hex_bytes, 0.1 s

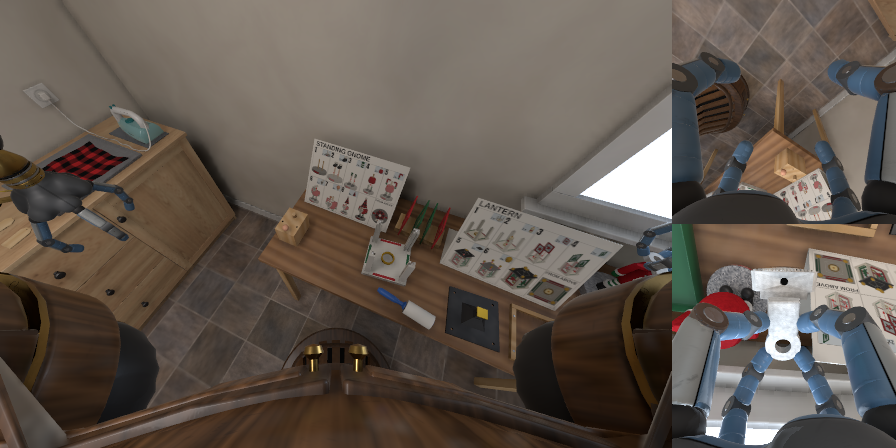R 900 579 255, -3 100 -4, -46 2 89, 44, tips 0 -35 179, 32 1 179, 0 29 178, -32 -1 178. L -649 525 337, 0 100 0, -89 0 45, 130, tips 0 75 179, 74 0 179, 0 -74 179, -75 0 179. Base. Head 0 57. Camera 868, 0 84 54, 100 0 0

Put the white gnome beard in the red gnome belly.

7847AF8137FF804866D9C800800800800800800800800800800800800800800800800800800551800800800800800800800800800800800800800800800800800
